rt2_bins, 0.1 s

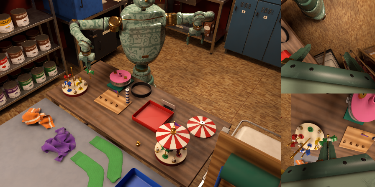R 328 -486 218, 0 1 -100, 33 94 1, 5. L 327 357 342, 0 0 -100, 0 100 0, 110. Base. Camera 1998 -425 1352, -74 15 -65, 20 98 1

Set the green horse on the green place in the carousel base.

0 115 113 126 127 128 109 255 128 128 128 128 128 128 0 128 128 128
